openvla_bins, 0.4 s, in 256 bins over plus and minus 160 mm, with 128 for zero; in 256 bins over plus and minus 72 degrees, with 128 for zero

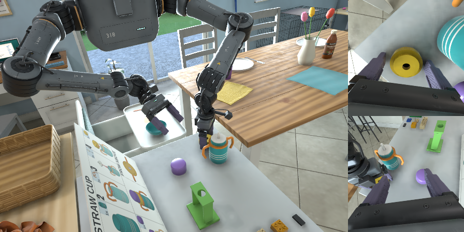R -5 32 835, 68 72 -11, -62 49 -61, 80. L 142 102 956, 10 82 56, -38 56 -74, 88. Camera 651, -10 -82 -56

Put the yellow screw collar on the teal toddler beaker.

128 128 128 128 128 128 218 128 128 128 128 128 128 131
